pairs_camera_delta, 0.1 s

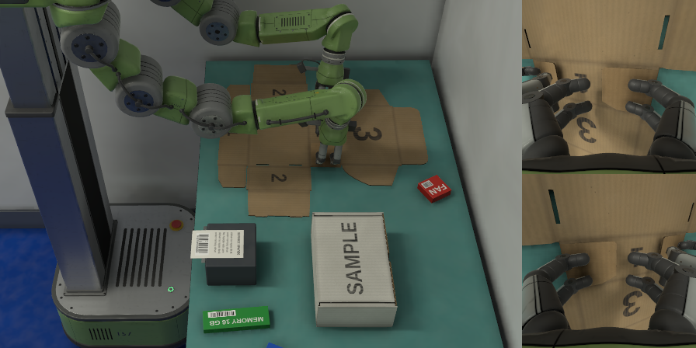R 165 -74 1883, -11 38 92, 2 -92 38, 48, tips 18 -32 130, 18 32 131, -18 32 131, -18 -33 131. L 168 -162 1964, -13 88 46, 2 -46 89, 47, tips 18 32 130, 18 -32 130, -18 -32 130, -18 33 131. Base. Camera 1355, 0 -68 -74

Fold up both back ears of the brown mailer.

R: position x=+0 y=-7 z=-7 rotation rx=-0.5 ry=+1.0 rz=-0.3 grip=-1 thumb thumb_x=+0 thumb_y=+0 thumb_z=+0 index index_x=+0 index_y=+0 index_z=+0 middle middle_x=+0 middle_y=+0 middle_z=+0 ring ring_x=+0 ring_y=-1 ring_z=+1 | L: position x=+0 y=-7 z=-7 rotation rx=+0.5 ry=+0.3 rz=-1.0 grip=+1 thumb thumb_x=+0 thumb_y=+0 thumb_z=+0 index index_x=+0 index_y=+1 index_z=+0 middle middle_x=+0 middle_y=+1 middle_z=+0 ring ring_x=+0 ring_y=+2 ring_z=+1 | base forward=+0 left=+0 turn_left=+0.0
